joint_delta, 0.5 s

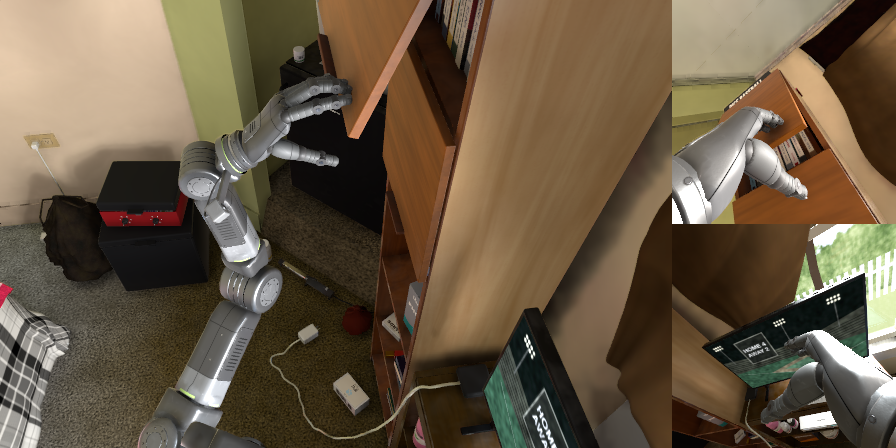R joints 128 53 -30 133 -96 114 -47, 392 -191 441, 60 66 -45, 75 -66 2, 96, tips 15 -12 123, 21 106 124, 4 106 125, -13 107 122, -28 104 102. L joints 133 30 -6 74 53 -71 0, 506 321 754, 91 -38 -15, -14 6 -99, 96, tips 15 12 123, 21 -106 124, 4 -109 124, -13 -107 122, -28 -104 102. Torso joints 98. Camera 225 -195 1253, 30 56 -77, 88 -48 -1

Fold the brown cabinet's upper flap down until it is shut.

R500500500500500499499500 L470442470400490578439500t500500500i501500501m500507502r500500500l500500500
